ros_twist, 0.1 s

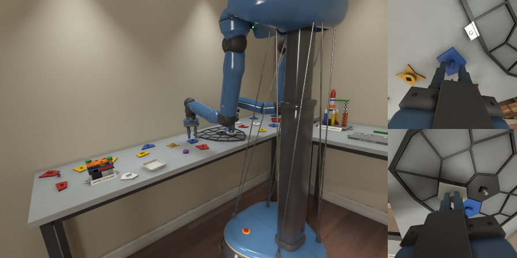R 363 -26 35, 0 0 -100, 92 40 0, 12. L 455 245 38, 0 0 -100, -71 -70 0, 34. Base. Camera -644 957 445, 80 -53 -26, -57 -82 -8

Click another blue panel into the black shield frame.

right_twist: {linear: {x: 0.001, y: -0.003, z: -0.019}, angular: {x: 0.00, y: 0.00, z: 0.00}}
right_gripper: {position: 0.000}
left_twist: {linear: {x: -0.003, y: 0.000, z: -0.011}, angular: {x: 0.00, y: 0.00, z: 0.00}}
left_gripper: {position: 0.034}
cmd_vel: {linear: {x: 0.000, y: 0.000}, angular: {z: 0.00}}
